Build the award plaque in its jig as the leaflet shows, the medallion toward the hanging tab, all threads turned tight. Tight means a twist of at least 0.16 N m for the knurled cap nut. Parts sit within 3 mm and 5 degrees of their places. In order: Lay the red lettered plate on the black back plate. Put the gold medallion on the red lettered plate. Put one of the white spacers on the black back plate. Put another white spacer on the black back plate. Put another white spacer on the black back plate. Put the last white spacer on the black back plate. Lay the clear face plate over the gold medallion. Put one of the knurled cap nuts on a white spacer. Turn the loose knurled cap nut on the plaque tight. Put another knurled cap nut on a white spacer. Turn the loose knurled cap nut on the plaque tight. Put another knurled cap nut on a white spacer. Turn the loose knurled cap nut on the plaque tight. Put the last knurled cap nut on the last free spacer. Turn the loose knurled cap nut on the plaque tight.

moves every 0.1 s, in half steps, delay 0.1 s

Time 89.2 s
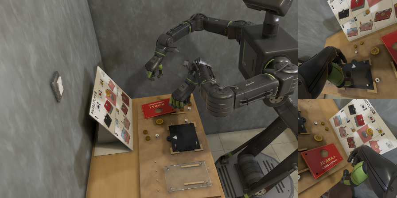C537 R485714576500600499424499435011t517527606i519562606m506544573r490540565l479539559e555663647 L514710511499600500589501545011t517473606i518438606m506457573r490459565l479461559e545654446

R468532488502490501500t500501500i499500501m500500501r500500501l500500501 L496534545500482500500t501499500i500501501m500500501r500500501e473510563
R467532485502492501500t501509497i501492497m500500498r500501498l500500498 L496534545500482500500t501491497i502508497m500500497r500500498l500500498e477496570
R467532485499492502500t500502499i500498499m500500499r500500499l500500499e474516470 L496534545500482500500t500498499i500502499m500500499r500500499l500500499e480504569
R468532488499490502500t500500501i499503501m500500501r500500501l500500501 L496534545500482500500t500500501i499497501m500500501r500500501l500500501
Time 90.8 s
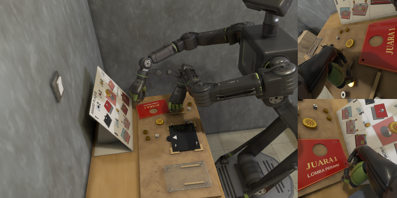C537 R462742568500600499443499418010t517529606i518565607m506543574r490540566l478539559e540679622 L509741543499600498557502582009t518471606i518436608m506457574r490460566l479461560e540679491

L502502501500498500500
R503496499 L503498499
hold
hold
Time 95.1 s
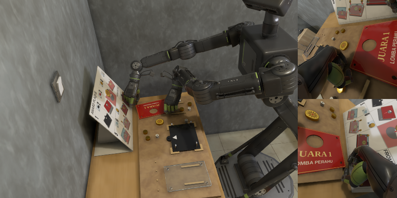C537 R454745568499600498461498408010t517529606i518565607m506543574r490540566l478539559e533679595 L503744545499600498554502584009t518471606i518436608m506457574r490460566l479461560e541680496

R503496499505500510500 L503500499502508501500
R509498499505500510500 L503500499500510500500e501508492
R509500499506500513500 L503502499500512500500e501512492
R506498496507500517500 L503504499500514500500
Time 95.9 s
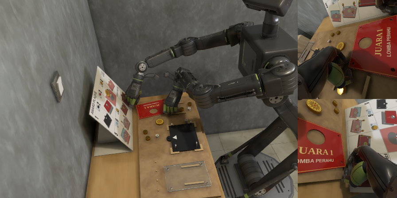C537 R454746568485599505461499408010t517529606i518565607m506543574r490540566l478539559e537682612 L503746545499600500565501576009t518471606i518436608m506457574r490460566l479461560e541683493

hold
L503498499
R504498499 L503500499
R504502499 L503504499
R503504499 L503504499
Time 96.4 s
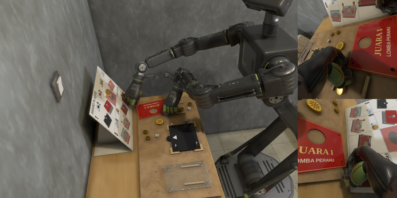C537 R454747568485599505461499408010t517529606i518565607m506543574r490540566l478539559e537683612 L503747545499600500564501576009t518471606i518436608m506457574r490460566l479461560e542683493

R503502497 L503502499
R503500497 L503502499
R504500499 L503502499e504510501
R504500499 L503502499e505516504
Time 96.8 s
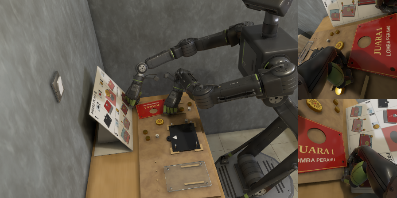C537 R454748568485599505461499408010t517529606i518565607m506543574r490540566l478539559e537683611 L503747545499600500564501576009t518471606i518436607m506457574r490460566l479461560e542685493

R503496499 L501498496e499496504
hold
Li500499501
hold
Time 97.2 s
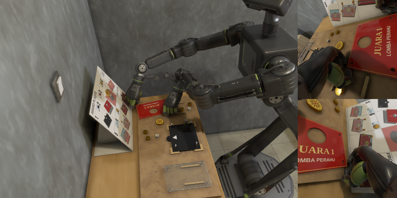C537 R453748568485599505461499408010t517529606i518565607m506543574r490540566l478539559e537683611 L503747545499600500564501577009t518471606i518436608m506457574r490460566l479461560e542684493

hold
L503498499
hold
R503498499
R503500499
hold
R504500499
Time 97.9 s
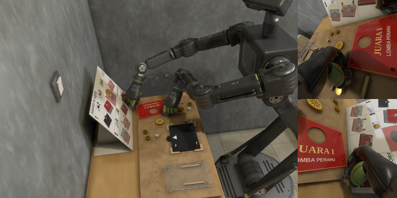C537 R453748568485599505461499408010t517529606i518565607m506543574r490540566l478539559e537683610 L503747545499600500564501576010t518471606i518435608m506457574r490460566l479461560e542684493

Li499500500
R503500499499502502500
hold
R504498499500500500500
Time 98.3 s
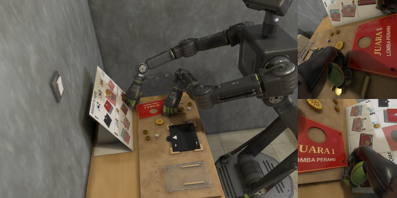C537 R453748568484599505460498408010t517529606i518565607m506543574r490540566l478539559e537683611 L503747545499600500564501576010t518471606i518435608m506457574r490460566l479461560e542684493

hold
R503498497
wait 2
L501500498
R505498497 L498500499e504512508
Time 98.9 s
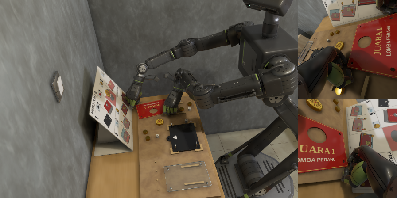C537 R453748568485599505461499408010t517529606i518565607m506543574r490540566l478539559e537683611 L502747545499600500564501577009t518471606i518436607m506457574r490460566l479461560e542684493

R508498496t501499500 L496500501e506516508
R509498497 L495500503i499499501e505514512
R510498495t501500501 L493500502
R512498495 L491500501499500502500
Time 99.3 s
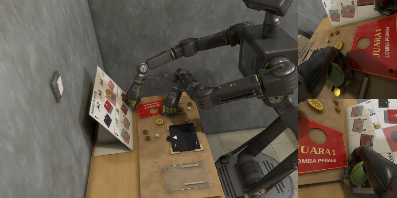C537 R455748567484599505460498408011t518529606i517566608m506543574r490540566l478539559e538684612 L502747546499600499564501577010t517471606i518435607m506457574r490460566l479461560e543686494

R513500494t500501500 L489500503
R513500492i501498499 L489500503
R514500490t500501499i501496499 L489502503
R514500490 L486502504t504499500
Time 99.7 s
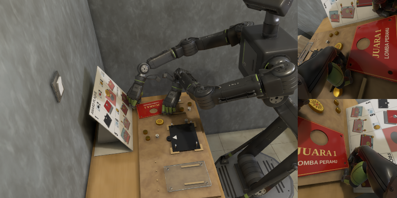C537 R455748568484599505460498409012t517528607i517568609m506543574r490540566l478539559e538684614 L501747546499600499564502577011t515471607i517434608m506457574r490460566l479461560e543686495

R514502488t500502499i501496498m500500499 Li500501501
Rt501505498i501493496m500500498r500500498l500500499 Lt506499499
Rt501507497i502491495m500500497r500500497l501500497 Lt507498499
Rt501508497i502490495m500500497
Rt501510496i502489494m500500497r500500497l501501497 Lt508497499i500502501
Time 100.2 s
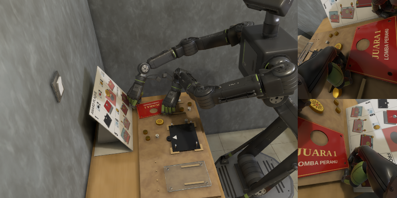C537 R456748568484599505459498409012t516529606i517568609m506544572r490540564l479539557e538684615 L500747546499600499564502577012t514473607i517435608m506457574r490460566l479461560e543686496

R513498487t502510496i502488494m500500497r500500497l501501497 L491498501t509496499
R513494487m500500497 L491494501t505497499i500502500
R512488489m500500497r500500497l500500498 L491486501t504495498i501504498m500500497r500500498l500500498
R514480490 L491478501r500500497
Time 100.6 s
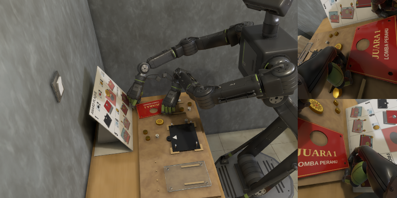C537 R455747568484599505459498409011t515530606i517569610m506544568r490540560l479540554e538683615 L500747547499600499564502576012t514473607i517435608m506457574r490460566l479461559e543686495

R514470488m500500497r500501497l500500498 L493466502m500500497l501500497
R515464486 L494458500i501503498m500500497r500500497
R518462485498500499500m500500497r500501498l500501498 L494456492500502500500m500500497r500500497l501499498
R522464484499504497500 L494458485500508500500t504496498m500500497l500500498
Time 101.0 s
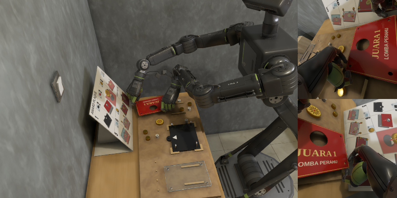C537 R456740568484599505459498409011t515530606i517569610m506544565r490541558l479540552e539680618 L500740546500600499565501576012t514473607i517435608m506457569r490460562l479461556e542683494

R527470481501510498500 L495466475501512503500m500500497r500499498l500499498
R533478477501514498500t503508497i502489494m500501499r499501499l500501499 L498474466501518503500t504495498m500499498r500499498
R540488473500520500500 L500482454501524503500m500499498l500499498e490482434
R547494471500526500500 L501488446501528503500r499499498e494482422
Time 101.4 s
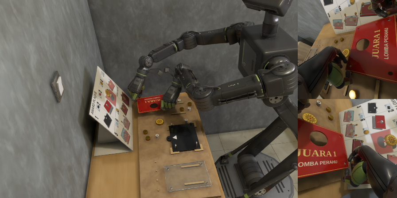C537 R460736566485599508447499415012t515530606i517569610m506544563r490542556l478542551e540676624 L501736539499600499574502567013t514473607i517435608m506456566r490459560l479460554e540680482

R553496467499528497500r500502499e507480523 L502492442500532500500e499484418
R556498464499530497500e505482516 L503492440500534500500i501504498m500500499e505484413
R557498462498530499500e503492509 L500492441501534503500e511484413
R557498460498530499500e501500503 L500492443501534503500e516484417
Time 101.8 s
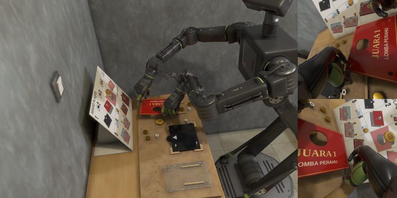C537 R469736562488599511428499430012t515530606i517569610m506545563r490543556l478542551e542673629 L503736525499600499588502547013t514473607i517435608m506456565r490459558l478459553e541677462

R558498458498532499500 L499494445502534501500e521482416
R558498458498532499500 L498492447502534501500
R558496456498530499500 L498492449502536501500
R561496455498530499500 L498492453501536503500
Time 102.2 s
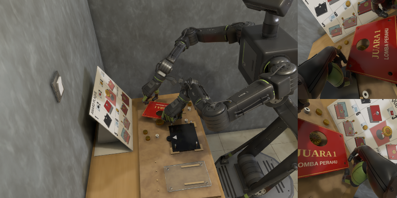C537 R480736556491599514413499451012t515530606i517568610m506545563r490543556l478542551e542675628 L503736512499600499597501523013t514473607i517435608m506456565r490459558l478459553e547674444

R560494452499532502500 L498492455501536503500
R560496450499532502500 L499492458504536501500
R561496448498530499500 L498492460504536501500e540478441
R561496448498530499500 L500494462502536501500
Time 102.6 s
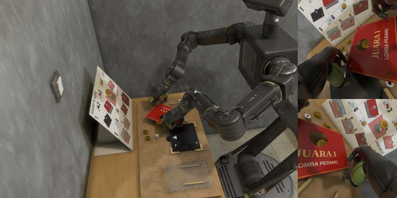C537 R491736549494599516403498475012t515530606i517568610m506545563r490543556l478542551e540679622 L503736500498600500600502499013t514473607i517435608m506456565r490459558l478459553e556671429

R562496446498530499500e479514436 L498492466502536501500
R560496444498530499500e479512430 L500494468502536501500
R561494442500530500500 L499492470502536501500
R561494442500530500500 L500492473504538501500
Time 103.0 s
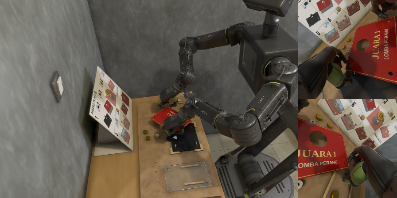C537 R503736541498599517400498500012t515530606i517569610m506545563r490543556l478542551e536683609 L503736490499600500596501474013t514473607i517435608m506456565r490459558l478459553e565667419

R559494441498532499500 L501492477504538501500
R558494439498532499500e492512409 L502494480501536503500
R556496436498530499500e489490406 L504496482502536501500
R555496436497530501500e491482405 L505496485504536501500
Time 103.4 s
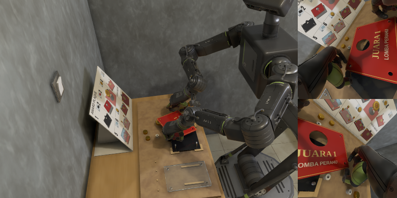C537 R516736530502598517403498525012t515530607i517569610m506545563r490543556l478542551e535685592 L502736481499600500586501450013t514473607i517435608m506456565r490459558l478459553e572663414

R552496437497530501500e495476404 L506496487504536501500
R547496440498528499500e497460405 L507496492502534501500
R539496445498524499500e501460420 L505496497502528501500
R530494453497518501500e505470432 L508498502502522501500
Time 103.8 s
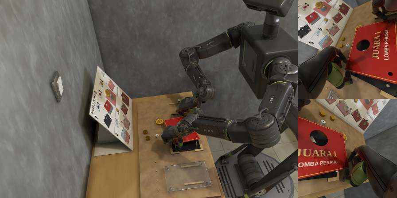C537 R526737520506598517411497546012t515530607i517569610m506545563r490543556l478542551e534679575 L502736475499600502573502432013t514473607i517435608m506456565r490459558l478459553e574661413

R520494464497512501500t503507497e506478449 L510498508502518501500
R513494473498508499500e505484464 L511498512502512501500
Ri502490495
R498492487 L510498516501504498500
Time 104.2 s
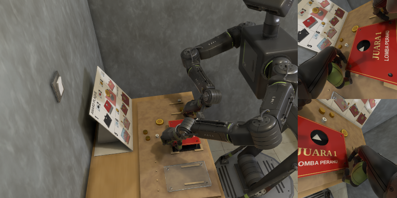C537 R530737516507598516415497553012t515530607i517568610m506545563r490543556l478542551e535677569 L502736473498600502568503426013t513473607i517435608m506456565r490459558l478459553e575662412

L511498518
L511498518
R497492491
R496490492500498500500 L510502520503502497500
R496490494503498497500 L509504524506502496500
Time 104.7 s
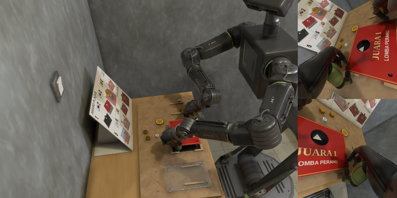C537 R530737516507598517415497553012t515530607i517568610m506545563r490543556l478542551e535677569 L502736473499600502567503426013t513473607i517435608m506456565r490459558l478459553e575662412

R496492494e500484487 L507504523506504496500
Re499484489 L508502521
R497494491 L511502518e495496503
R497498491 L513502519
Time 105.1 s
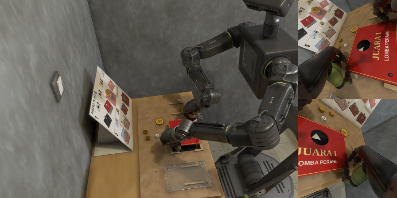C537 R530737517509598519415498553012t515530607i517568610m506545563r490543556l478542551e535675568 L502738474501600505567503426013t513473607i517435608m506456565r490459558l478459553e574663413

R497502491 L511504518
R497504491 L511508518
R497506491 L511510518
R495506490e506514496 L511508518
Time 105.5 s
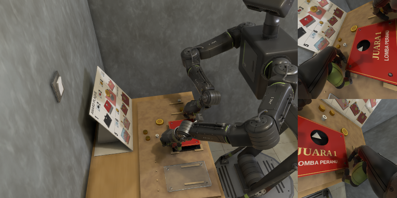C537 R530739517509598519415498553012t515530607i517568610m506545563r490543556l478542551e535676568 L502740474501600505567503426013t513473607i517435608m506456565r490459558l478459553e574664413

R495504490e506516494 L509508518
R495504490e504508493 L510510520
R497506491e504510493 L511510518
R497504491 L511508518
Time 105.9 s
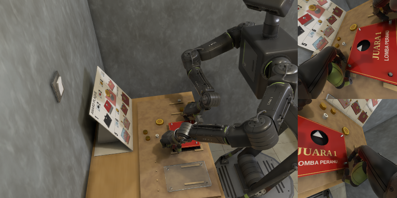C537 R530741517509598519415498553012t515530607i517568610m506545563r490543556l478542551e536680569 L502742474501600505567503425013t513473607i517435608m506456565r490459558l478459553e573665414

R497504491 L511508518
R495504490 L511508518
R495504490 L511506518
R495502490e506512496 L511506518
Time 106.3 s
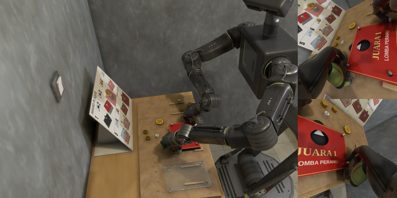C537 R530744517509598519415498553012t515530607i517568610m506545563r490543556l478542551e536681569 L502744474501600505567503426013t513473607i517435608m506456565r490459558l478459553e573666414

R497500491 L511504518
R497498491 L511504518
R495498490 L509502518
L509502518
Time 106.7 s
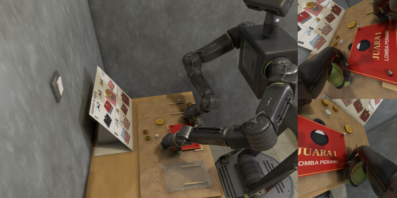C537 R530745517509598519415498553012t515530607i517568610m506545563r490543556l478542551e537684569 L502745474501600505567503426013t513473607i517435608m506456565r490459558l478459553e572666414

Lt504495498r500499499
L511502518l500500499
R497496491
hold
R498496493t503506497r500500501l500500501 L508502515t502497499i500502499
R504496501t502502498i501494496m500499504r500500503l501499503 L504502508t500499500i500501500l500500501
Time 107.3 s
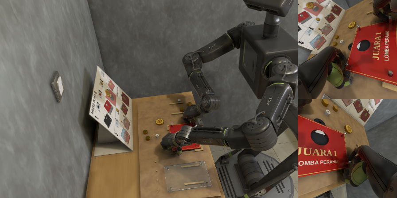C537 R530745517509598519415498553012t515530607i517569610m506545563r490543556l478542551e537684569 L502746474501600505567503425013t513473607i517435608m506456565r490458557l478459552e572666414

R510494509t502497500i501499498m500498508r500499506l501498507e496492505 L498500499t500502500i500498500
R512492516t501495501i500501499m500500507r500498506l500498505e493486508 L493498489t500504501i500497500
R512490516t500494501m500500506l500499503e492484510 L492494485
R508482513t500497500m500501505l500500502e492480504 L495484488t501501500i500497500m500501503r500500502l501501502
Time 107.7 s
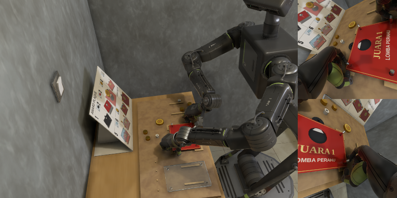C537 R531744519508598518415498552014t517527607i517568608m506543570r490542562l478540556e536682571 L500746472501600505566503425016t513475607i517433608m506456565r490458558l478459553e572667414

R507468511i500501500r500500502e491468501 L497466495t502499499m500500506l501501504
R504452506m500500502r500500502e490454499 L500448500t503499499i500499499m500500506r500503504l500500503
R503442503r500500502l500500502e490440492 L499438502m500500506r500502504l500500503
R504442501e492440491 L501440503r500502504
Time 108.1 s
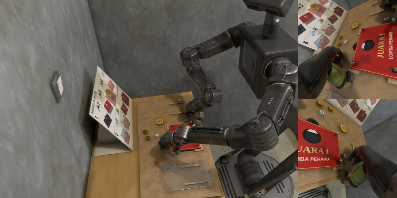C537 R532737521508598518415498552016t517525606i517569608m506544575r490541564l478540558e533672571 L500738471501600505566503425017t516475607i517431608m506456571r490459561l478460556e574663413

R502454501r500499501e496456494 L503452503t501500500
R501476503r500499501l501500500 L502472501r500500502l501500501
Lr500500502l501500501
hold
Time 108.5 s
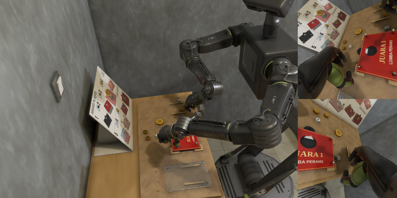C537 R532729521509598518415498552016t517525606i517569608m506544575r490540566l478540559e533666571 L500730471501600505566503425017t517476607i517431607m506456574r490460564l478460558e575661412

Ll500501501
R502498501
L503498503
L503498505
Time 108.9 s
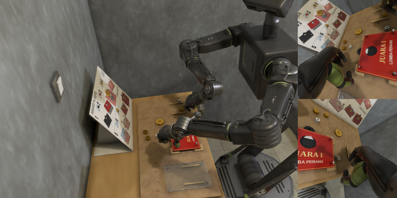C537 R532729521509598518415498552016t517525606i517569608m506544575r490540566l479540559e533666571 L500730471501600505566503425017t517476607i517431607m506456574r490460566l478461559e575661412

L503498505
hold
hold
hold
B500506500
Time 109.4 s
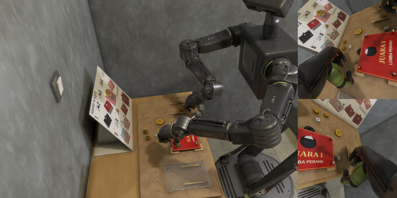C537 R532729521509598518415498552016t517525606i517569608m506544575r490540566l479540559e533666571 L500730471501600505566503425017t517476607i517431607m506456574r490460566l478461559e575661412

B500518500
B501530500
B501540500
B501546500
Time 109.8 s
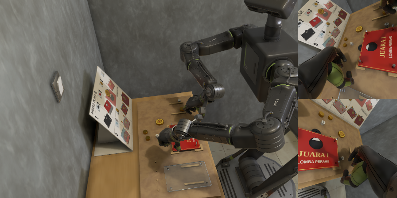C537 R533729510509598518415498552016t517525606i517569608m506544575r490540566l479540559e533666559 L500730460501600505566503425017t517476607i517431607m506456574r490460566l478461559e576661400

B501547500
B501544500
B501537500
B501525500
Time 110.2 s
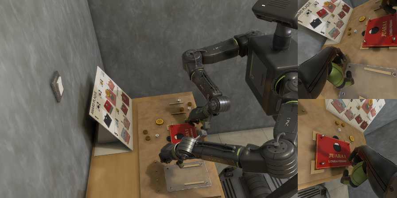C537 R533729489509598518415498552016t517525606i517569608m506544575r490540566l479540559e534666540 L501730440501600506566504425017t517476607i517431607m506456574r490460566l478461559e576661381

B501513500
hold
hold
hold
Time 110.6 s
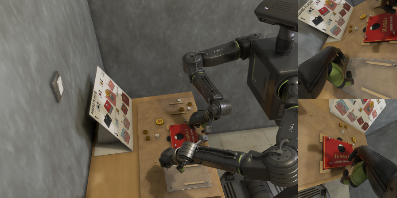C537 R533729487509598518415498553016t517525606i517569608m506544575r490540566l479540559e534666538 L501730438501600505566503425017t517476607i517431607m506456574r490460566l478461559e576661378

hold
hold
hold
hold
